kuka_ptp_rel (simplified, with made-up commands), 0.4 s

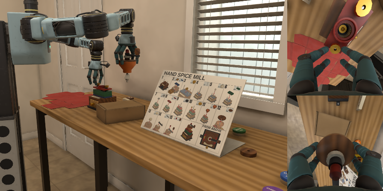R joints 92 40 -79 96 -87 102 -147, 490 -157 301, 0 0 -100, 92 39 0, 76, tips 19 -45 131, 19 47 131, -19 47 131, -19 -45 131. L joints 78 49 -92 121 -100 89 -54, 371 152 153, -6 5 -100, -60 -80 0, 29, tips 19 22 131, 19 -23 131, -19 -21 130, -19 21 131. Torso joints 819. Base. Camera 148 -1403 406, 32 92 -21, 95 -33 1

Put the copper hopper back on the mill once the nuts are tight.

R: GRIP(61.4)
L: PTP_REL {A1 -3.38, A2 -0.22, A3 3.68, A4 0.04, A5 -0.44, A6 -1.63, A7 50.59}
L: GRIP(29.6)
L: SET_middle({middle_x 0.0, middle_y -1.2, middle_z -0.1})
